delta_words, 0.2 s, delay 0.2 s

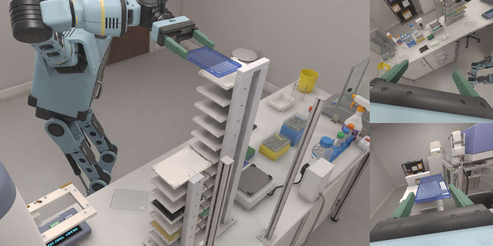R 63 383 819, 66 14 -74, -74 -2 -67, 84. L -53 519 1684, 46 63 -62, -88 44 -20, 110. Camera 1022, 5 60 80, 100 -8 0

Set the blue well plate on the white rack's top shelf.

R right 39 down 13 away 26 ccw 1 close 14 L away 1 tipaway 0
